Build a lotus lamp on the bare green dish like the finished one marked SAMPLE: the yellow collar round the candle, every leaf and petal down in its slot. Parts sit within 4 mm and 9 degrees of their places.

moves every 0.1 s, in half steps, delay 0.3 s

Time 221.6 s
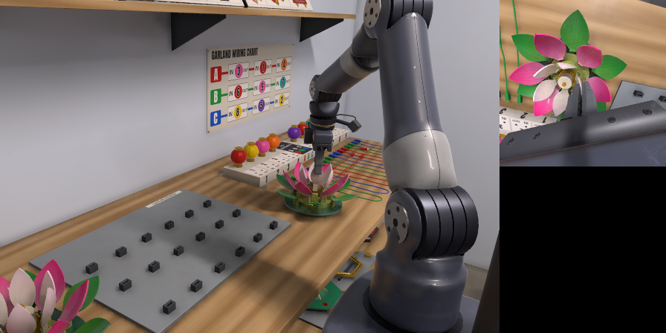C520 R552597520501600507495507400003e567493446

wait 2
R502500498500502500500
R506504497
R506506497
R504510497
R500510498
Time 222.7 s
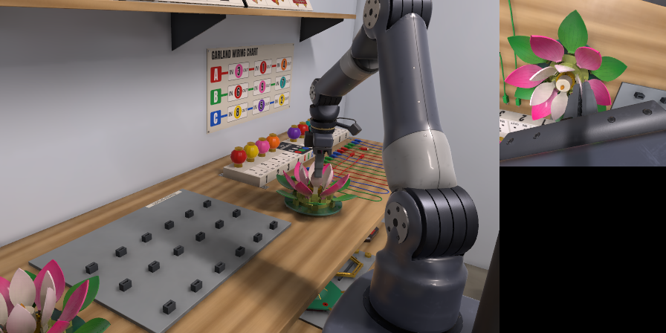C520 R552599519501600507494507400003e567493447

R502510498
R500508498
hold
hold
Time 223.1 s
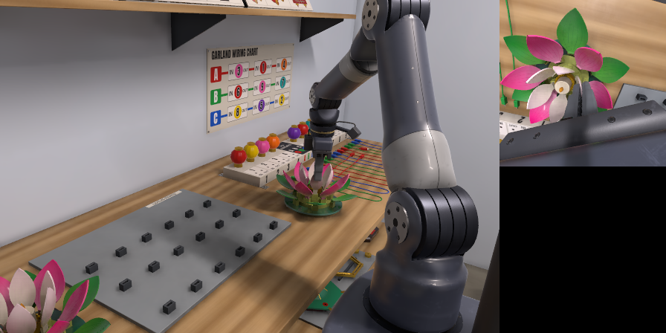C520 R552602519501600507494507400003e567494448

R502500498500500500519
hold
R500500498
hold
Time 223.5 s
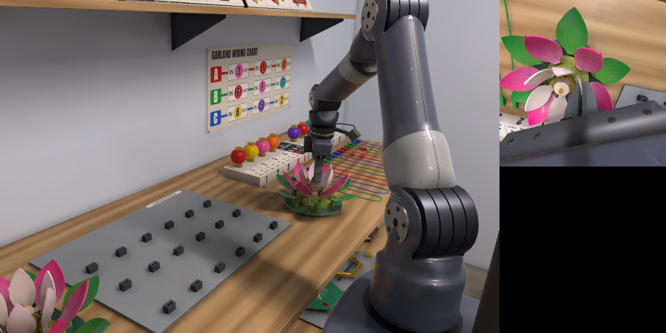C520 R552602519501600507494507400003e567494448

R500498500
R500488500
R502474500500500500538
R502450498
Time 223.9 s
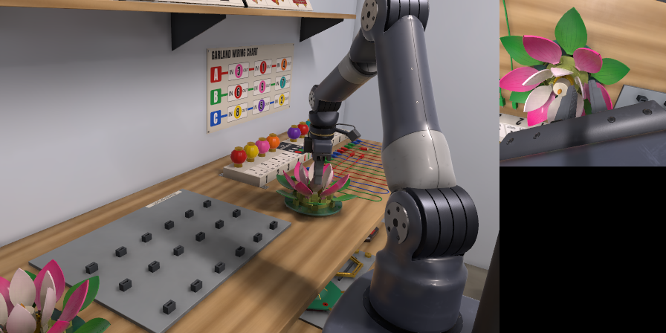C520 R552603519501600507494507400022e567494448

R503430493
R505412483
R507408474
R507420474
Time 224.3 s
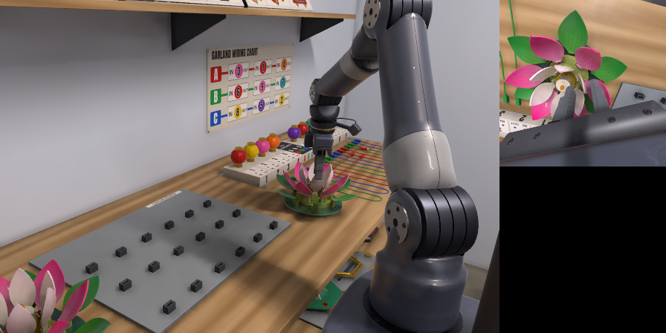C520 R552595519501600507494507400036e568491443

R506438478
R505460485
R504478489
R503490495
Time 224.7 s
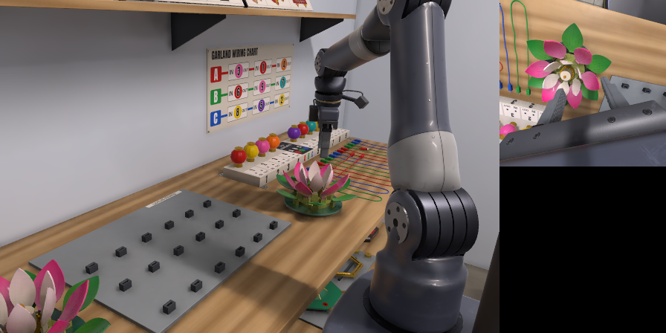C520 R554577514501600507494507400060e571486432

R502496498
hold
hold
hold
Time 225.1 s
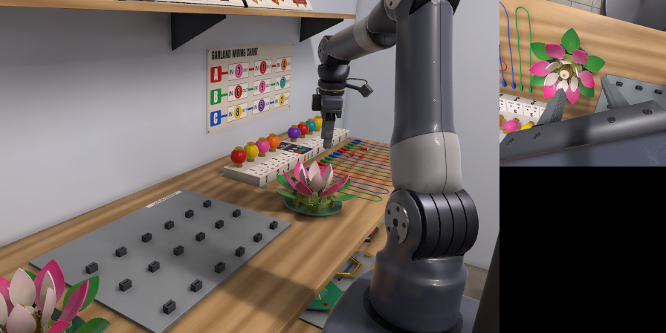C520 R554572512501600507494507400060e571485430

hold
hold
hold
hold
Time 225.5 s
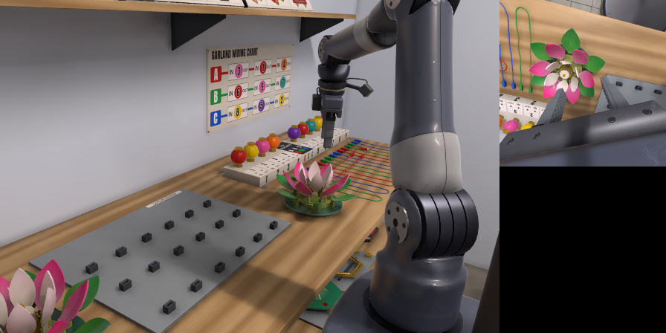C520 R554573512501600507494507400060e571485430

hold
hold
hold
hold
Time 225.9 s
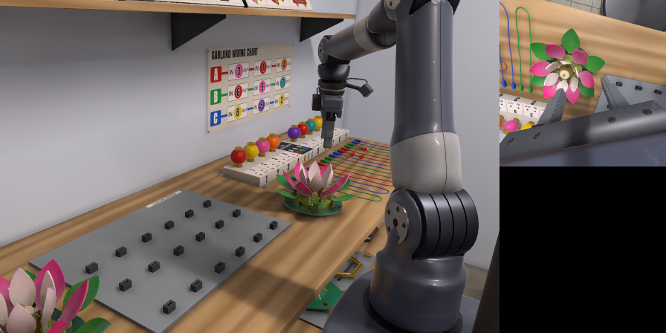C520 R554573512501600507494507400060e571485430

done
